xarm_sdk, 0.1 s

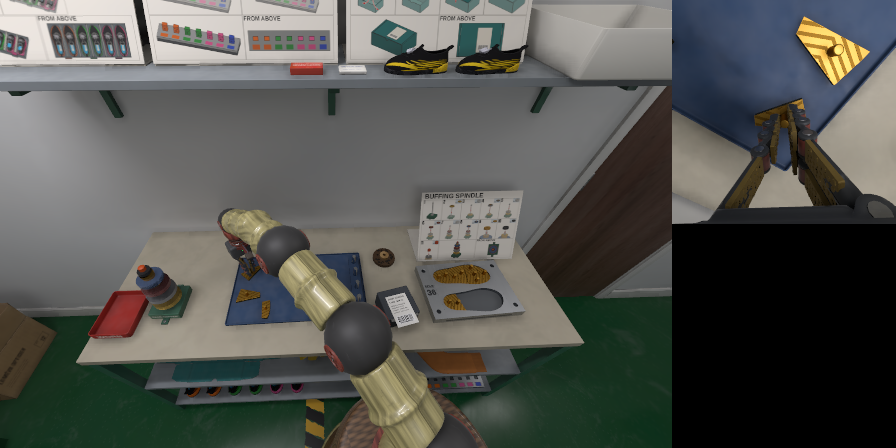R 765 316 38, -1 0 -100, -40 92 0, 10. Base. Camera 59 172 949, 67 -21 -72, -30 -95 1
arm.set_servo_cartesian([765.1, 315.6, 38.5, 179.8, -0.3, -156.4])
arm.set_gripper_position(64)
base.move(0.0, 0.0, 0.0)

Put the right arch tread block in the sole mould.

arm.set_servo_cartesian([764.8, 313.5, 60.7, 179.8, -0.4, -156.9])
arm.set_gripper_position(44)
base.move(0.2, 0.1, 0.0)
